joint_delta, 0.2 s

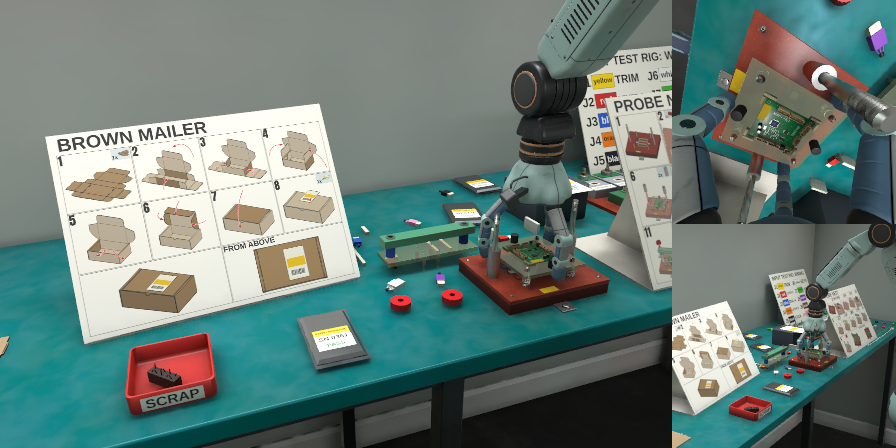R joints -1 10 119 -1 40 1, 384 6 51, 0 0 -100, 100 0 0, 116, tips 0 -66 148, 57 33 147, -58 33 147. Torso joints 163. Base. Camera -232 486 424, 89 -24 -39, -28 -96 -5

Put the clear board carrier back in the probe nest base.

R500500500500500500499t500499500i501501500m499500500
